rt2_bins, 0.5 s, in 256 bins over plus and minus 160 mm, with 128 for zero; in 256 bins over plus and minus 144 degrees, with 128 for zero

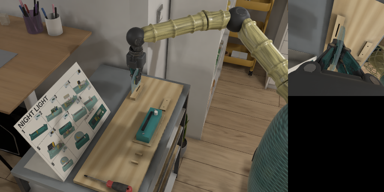R 827 -99 133, 1 0 -100, -98 -21 -1, 3. Camera 174 845 1026, 41 -63 -66, -84 -54 0

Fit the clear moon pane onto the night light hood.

0 68 185 146 128 128 128 254
